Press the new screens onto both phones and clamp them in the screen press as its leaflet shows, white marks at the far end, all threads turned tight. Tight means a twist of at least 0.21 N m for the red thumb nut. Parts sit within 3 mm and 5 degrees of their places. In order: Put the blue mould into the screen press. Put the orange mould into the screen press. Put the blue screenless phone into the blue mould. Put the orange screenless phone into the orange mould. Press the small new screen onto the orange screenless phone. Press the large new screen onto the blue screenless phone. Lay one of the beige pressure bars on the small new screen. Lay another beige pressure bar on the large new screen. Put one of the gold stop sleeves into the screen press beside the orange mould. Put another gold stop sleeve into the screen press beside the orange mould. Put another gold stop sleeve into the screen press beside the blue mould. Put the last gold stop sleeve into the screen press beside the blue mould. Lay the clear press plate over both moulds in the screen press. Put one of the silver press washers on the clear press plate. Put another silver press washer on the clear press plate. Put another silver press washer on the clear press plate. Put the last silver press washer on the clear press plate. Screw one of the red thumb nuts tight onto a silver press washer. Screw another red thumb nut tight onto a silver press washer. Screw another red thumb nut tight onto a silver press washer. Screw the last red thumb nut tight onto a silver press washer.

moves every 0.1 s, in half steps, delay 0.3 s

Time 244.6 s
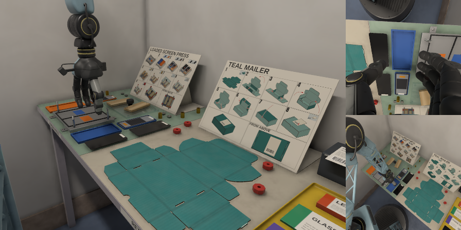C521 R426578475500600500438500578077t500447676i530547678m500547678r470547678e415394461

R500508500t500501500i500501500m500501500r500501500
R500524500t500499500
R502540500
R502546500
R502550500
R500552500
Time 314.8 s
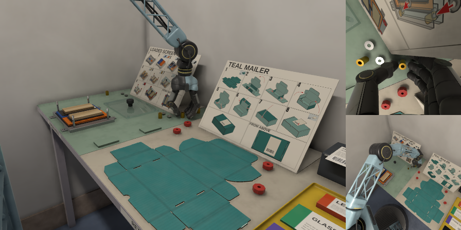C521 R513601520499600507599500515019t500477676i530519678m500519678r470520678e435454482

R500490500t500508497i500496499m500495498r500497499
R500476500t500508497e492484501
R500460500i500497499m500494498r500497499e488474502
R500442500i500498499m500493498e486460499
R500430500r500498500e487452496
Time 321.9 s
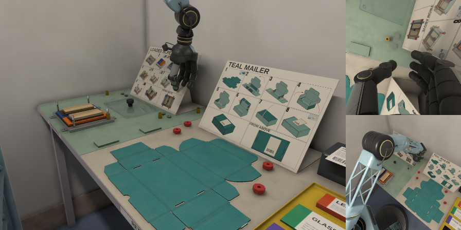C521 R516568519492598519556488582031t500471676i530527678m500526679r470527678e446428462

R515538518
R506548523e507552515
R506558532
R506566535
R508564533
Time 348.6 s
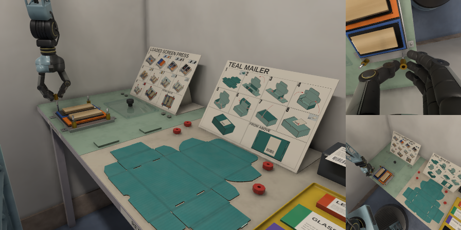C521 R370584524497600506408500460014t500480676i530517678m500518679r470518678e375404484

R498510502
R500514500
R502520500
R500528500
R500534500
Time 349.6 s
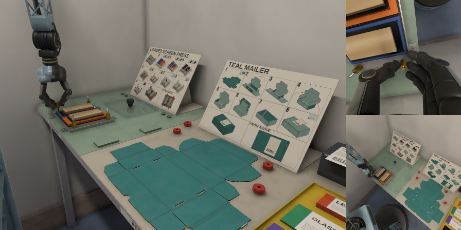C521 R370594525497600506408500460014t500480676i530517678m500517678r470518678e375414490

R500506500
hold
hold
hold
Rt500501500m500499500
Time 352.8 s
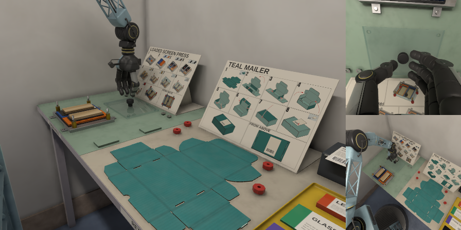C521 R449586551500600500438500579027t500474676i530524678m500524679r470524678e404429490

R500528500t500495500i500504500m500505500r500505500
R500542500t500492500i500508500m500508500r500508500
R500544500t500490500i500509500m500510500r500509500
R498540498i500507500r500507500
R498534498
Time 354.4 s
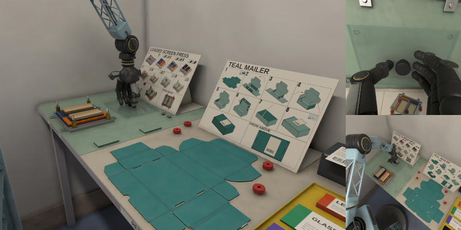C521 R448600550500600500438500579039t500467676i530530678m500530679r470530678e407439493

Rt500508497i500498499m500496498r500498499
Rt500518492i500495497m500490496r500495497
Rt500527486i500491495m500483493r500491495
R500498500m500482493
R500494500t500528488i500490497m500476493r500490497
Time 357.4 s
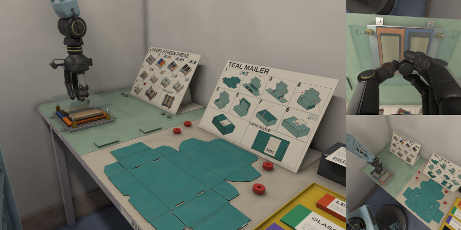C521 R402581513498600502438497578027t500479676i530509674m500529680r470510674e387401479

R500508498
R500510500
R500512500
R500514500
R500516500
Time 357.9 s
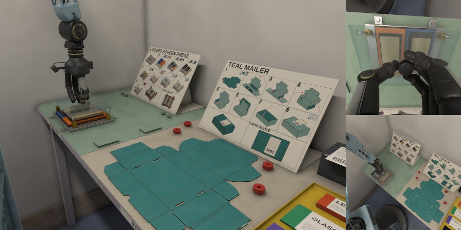C521 R402584513498600502438497579027t500479676i530509674m500529680r470510674e389404481

R500516500
R500516498
R500512498
R500510500502500502500m500472490
R500506500t500515495i500499500m500472490r500499500
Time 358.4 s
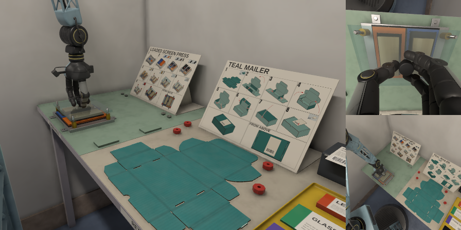C521 R402588513499600502438498579027t500480675i530509674m500530680r470510674e390408483

Rt500517494m500477493
Rm500473491
hold
R500502500t500509497m500485496
Rt500501500m500498500
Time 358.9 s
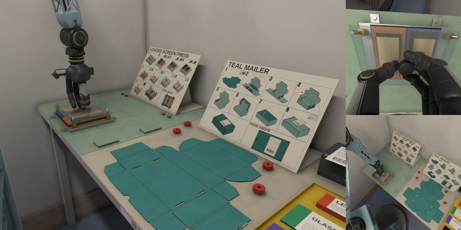C521 R402590513498600503438497579027t500479676i530509674m500529680r470509674e391409484

Rt500499500i500501500m500501500r500501500
Rt500499500i500502500r500502500
Rt500499500
Rt500498500i500502500m500501500r500502500
Rt500494500i500505500m500504499r500505500
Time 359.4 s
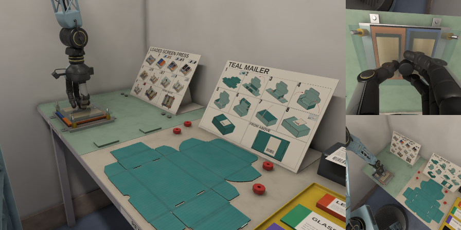C521 R402590513498600503438496579030t500478676i530510674m500531680r470510674e392409483

Rt500489500i500514502m500506498r500514502
Rt500484500i500519503m500509498r500519503
Rt500483500i500517503m500505499r500517503
Rt500485500i500511502m500501500r500511502
Rt500489500i500506501m500497500
R500496498m500496500
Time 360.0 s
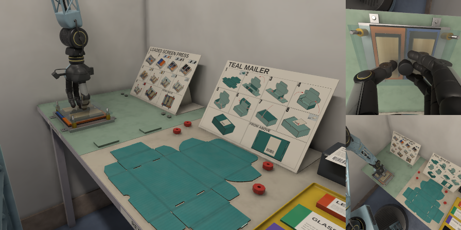C521 R402590513498600503438496579046t500468675i530525677m500538678r470525677e392409483

R500488498t500497501m500496500r500502500
R500470498t500503501
R502448500t500507501
R500438500t500508500
R500452500
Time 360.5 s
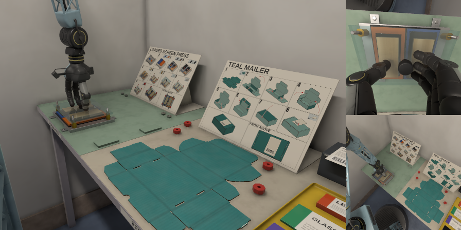C521 R402588513498600503438496579055t500456675i530533678m500535678r470533678e391407482

R500474500
hold
R500498500
hold
hold
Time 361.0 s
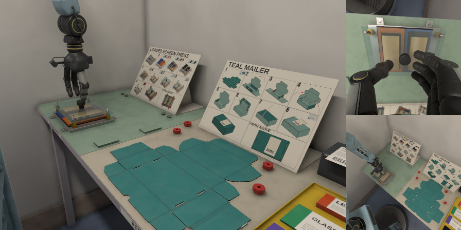C521 R402578513498600503438496579047t500463676i530533678m500534678r470534678e388399477

Ri500501500
Rt500494503i500512503m500507502r500511503
Rt500476506i500530504m500524505r500535503
Rt500458504i500567493m500543503r500571491
Rt500454499i500576479m500546498r500568485
Rt500466496i500558477m500535495r500550481
Rr500525485
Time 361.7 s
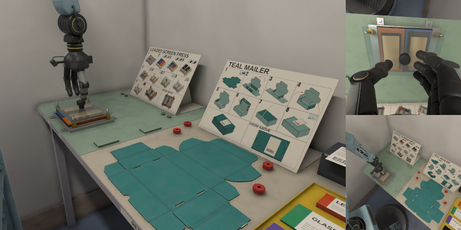C521 R402578513498600503438496579087t500445681i530564682m500556683r470568682e388399477

Rt500487496i500513491r500516488
Rt500492497
R500498500t500497498m500499499
R500492500t500504499m500495499
R500482500t500508500m500492500
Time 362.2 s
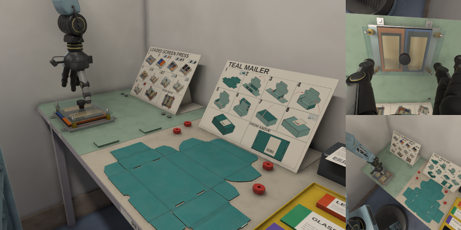C521 R402578513498600503438496579152t500410677i530623658m500590679r470622659e388399477

R500462500t500509500m500491500
R500448500t500510500m500490500
R500456500t500509500m500490500
R502474500t500508499m500489499
R518492501500496500500t500506499m500489499e501496494
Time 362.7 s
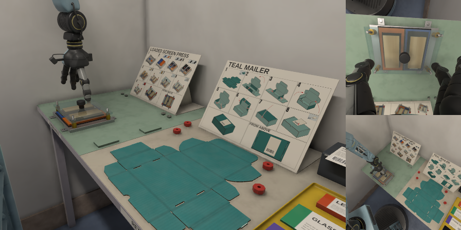C521 R402572513498600503438496579140t500417676i530624657m500580678r470625657e386394473

R541498503500492500500t500506500m500489500e522504496
R584500503500486500500t500507500m500489500e560510493
R623498508500482502500t500508500m500489501e591516486
R654500509502478502500t500509500m500488500e610522480
R662500510502476502500t500509500m500488500e615528475
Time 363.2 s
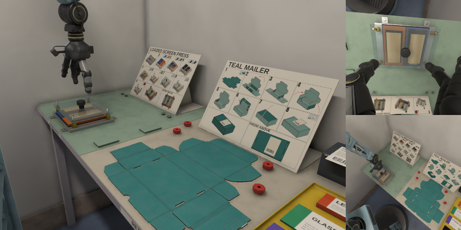C521 R410567514498600503434496575111t500428676i530625657m500562678r470625657e390392471

R666500509502474502500t500509500m500488496e613534474
R668500511502474502500t500509500m500489491e609540472
R668500511502474502500t500509500m500489486e605546473
R668498511502476502500t500509500m500490486e599550474
R664500509502476502500t500509499m500490490
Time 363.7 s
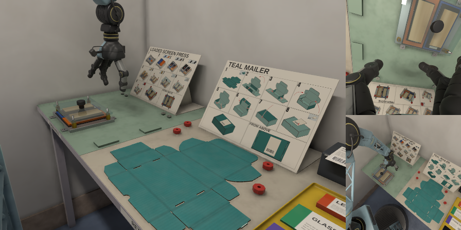C521 R446567516495600503421494561083t500439676i530625657m500545676r470625657e418400465

R658500510502476502500t500510495m500490496
R631500507502480500500t500511490m500496499
R596500505502486500500t500511485m500497500
R551502503502492500500t500511486m500497500
R523506502502496500500t500510491
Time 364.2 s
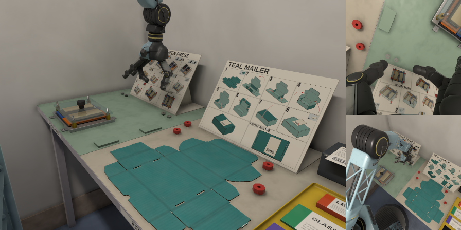C521 R490567518492600503409491541051t500455672i530625657m500528660r470625657e441414459

R504524501t500508496
R498550500t500507499
R496586501t500495504m500497499r500499500
R500610502t500503501m500500499r500500499
R500612500t500503500m500501500r500501500
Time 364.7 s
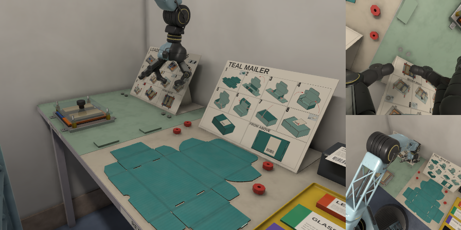C521 R498570519491600503407491537034t500468658i530625657m500526660r470625657e446421458

R500600500t500505498m500501500e514572522
R498568500
R498538500
R500512500
R500502498
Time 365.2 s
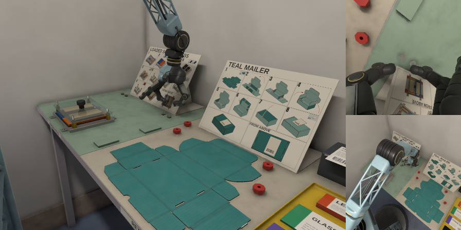C521 R497597519491600503407490537030t500472658i530625657m500525660r470625656e451440464

hold
hold
R500506500
R500516500
R498524500
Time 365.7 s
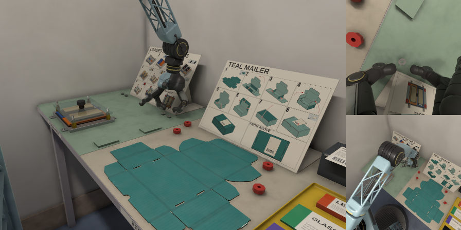C521 R497599519491600503407491537030t500472658i530625657m500525660r470625656e451441464

R498526498
R498524498
R500520500
R500514500
R500510500
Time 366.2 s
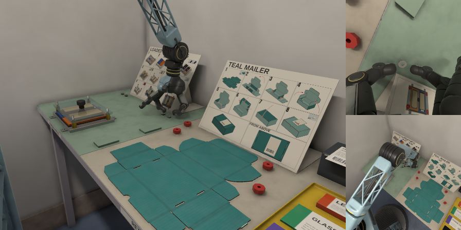C521 R497604519491600503407491537030t500472658i530625657m500525660r470625656e452445465

hold
hold
hold
hold
Rt500503500m500497500
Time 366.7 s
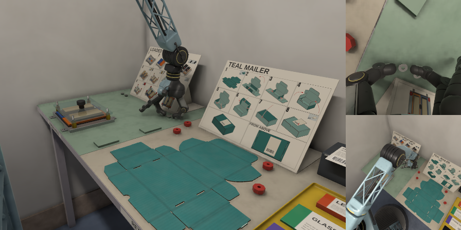C521 R497606519491600503407491537030t500472658i530625657m500525660r470625656e453447465

Rt500506500m500493500
Rt500509500m500490501
Rt500509499m500495500
Rt500503500m500495500
Rt500497499m500498499
Rt500498499i500497503m500495498r500497503
Rt500500498i500493506m500495497r500493506
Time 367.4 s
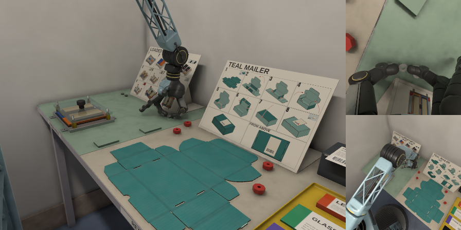C521 R497606519491600503407491537015t500480658i530625657m500518661r470625656e453447465

R500498500t500503498m500495498r500493506
R500496500t500503499i500492506r500492506
R491484497500506498500i500492506r500492506
R479468494500514500500i500492506m500496499r500492506
R447450489500532500500t500502500i500492505m500496499r500492505
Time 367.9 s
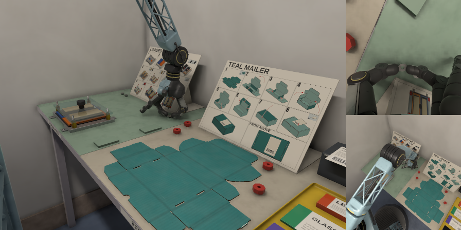C521 R497606519491600503407491537013t500479657i530618662m500515659r470619662e453447465

R411438479500554500500t500503499i500493505r500492505
R375432472500572502500i500495503r500492505
R354434465500580502500t500503499i500495503m500496498r500492504e405384515
R345444463500584502500i500498501r500494503e396396519
R339462464498586502500i500498501m500495498
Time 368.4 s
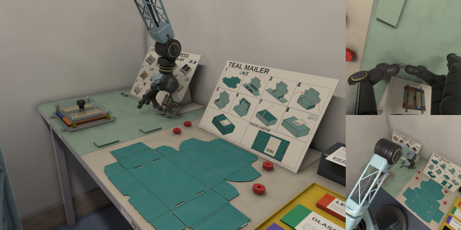C521 R481594515494600507426491567011t500479657i530607671m500514660r470606671e442427466

R345478463498586502500
R360492466500580502500
R390498473500566502500i500498501
R430500484498542502500
R468500491498520502500m500496498r500501500
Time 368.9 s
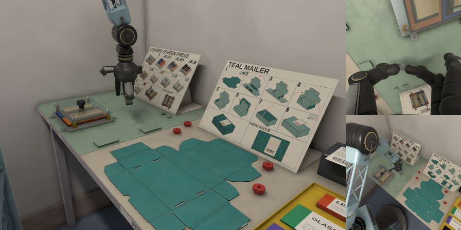C521 R446585507499599510484490598011t500479658i530603672m500514660r470600673e419407470

R489500498r500502499
Ri500501499r500503499
Ri500502498m500497499r500503498
R500500502500500500500i500503498r500503498
Rt500502499i500503498r500503498
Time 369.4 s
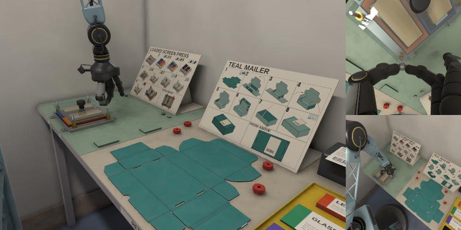C521 R433585504501599510511490599011t500479658i530602673m500514660r470602673e414405471

R494506501i500503498
R488516502i500503498r500503498
R489522504i500503498r500503498
R496520503i500503498r500504498
R500516500i500504498
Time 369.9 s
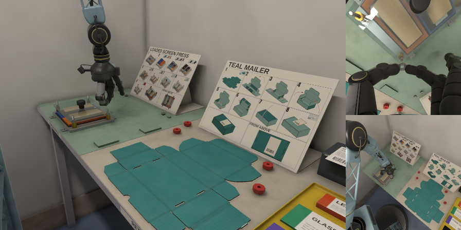C521 R432586504501599510511490599011t500480658i530606670m500514660r470606670e414406472

R502514500r500503499
R504512499i500503499r500502499
R504510501
R502510500t500501500i500501499r500501499
R500510500
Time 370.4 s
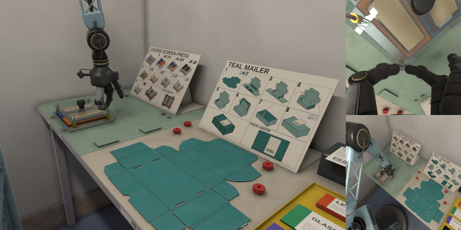C521 R432590505501599510511490599011t500480658i530611668m500514660r470611668e416409474

R500512500i500501499
R500512500m500498499r500501499
R498510500i500502499r500502499
R498508500i500502499r500502498
Ri500502498r500503498
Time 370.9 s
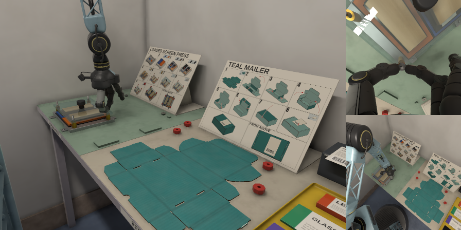C521 R432593505501599510511490599011t500479658i530612667m500513660r470612667e418412474

Ri500502498m500499499r500503498
Ri500502498m500498499
hold
Ri500500501
Ri500499501m500499499
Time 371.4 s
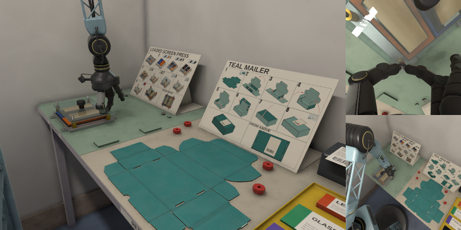C521 R432594505501599510511490599011t500479658i530616664m500514660r470617664e419413474

Rt500501500i500499501m500499500
Rt500499500i500500499m500501500
Ri500501499
Rt500498500i500500499m500502500
Rt500497500m500502500
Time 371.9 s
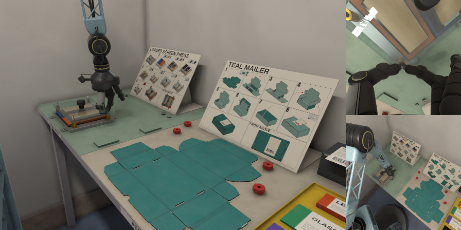C521 R432594505501599510511490599011t500479658i530615665m500514660r470617664e419413474

Rt500494500m500505500
Rt500490502i500505497m500509500r500503497
Rt500490502i500507495r500505495
Rt500491502r500506495
Rt500493501i500504496r500505495
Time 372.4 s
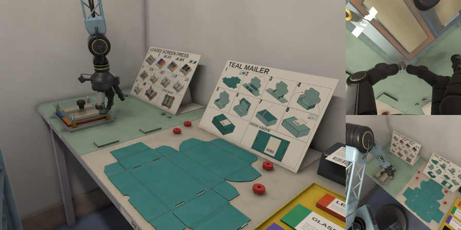C521 R432594505501599510511490599023t500474657i530618662m500521660r470618663e419413475

Ri500503497r500504497
R500498500i500503498
R502488500500502500500t500499501
R513478504500514502500
R533468512502538502500t500505500
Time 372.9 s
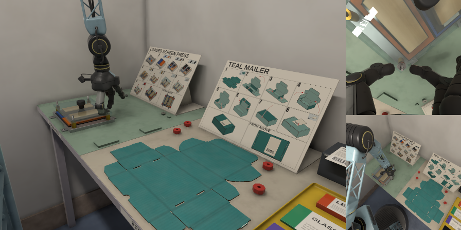C521 R432594505501599510511490599033t500467658i530624657m500524660r470625657e418413475

R559470524503564504500t500506500e464488513
R583482534503590506500e453510531
R599494541505602505500e449532546
R601500541507600503500e450542550
R594500538506592501500e452548549
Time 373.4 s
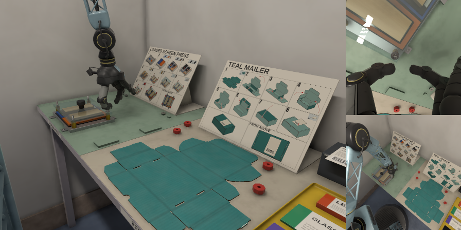C521 R446588510503599511559489580029t500472658i530625657m500524660r470625657e412410477

R585500534506584499500e456554549
R583502534506580499500
R581500532506578499500e455566547
R576504529506576497500e454576547
R570504530505574495500
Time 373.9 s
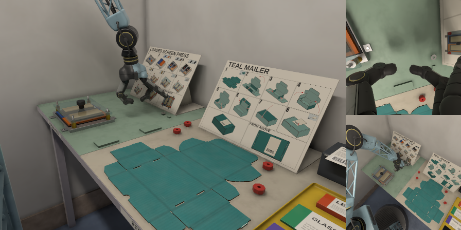C521 R466588518510599511597488522028t500473658i530625657m500524660r470625657e400423489

R568506528503570495500
R565522525504568497500
R559546524504564497500
R540554517503548495500
R520542509501526496500
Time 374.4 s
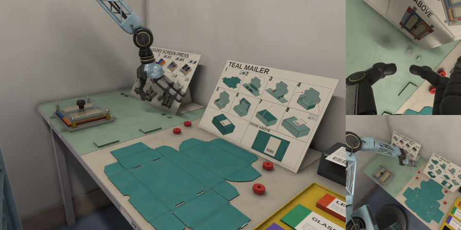C521 R485590525517598505590487459028t500473658i530625657m500524660r470625657e392443499

R507522503
R500508500502502500500
R500502500502500500500
hold
hold
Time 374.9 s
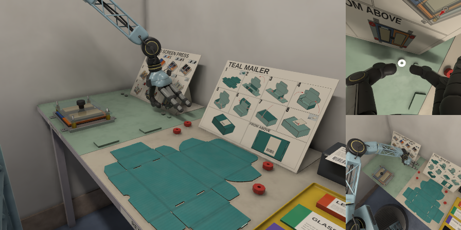C521 R491599528519598502578486439028t500473658i530625657m500524660r470625657e393456502

R500506500
R500516498
R500522498
R500524500e498520502
R500522500
